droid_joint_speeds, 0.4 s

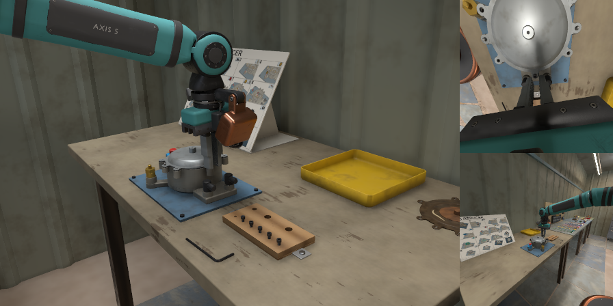R joints 16 8 100 0 73 75, 689 -177 83, 0 0 -100, 100 -1 0, 13. Base. Camera 194 -791 383, 62 70 -34, 74 -68 -5

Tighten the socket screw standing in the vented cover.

[-0.01, 0.00, 0.00, 0.00, 0.00, -0.06, 0.92, 0.000, 0.000, 0.000]
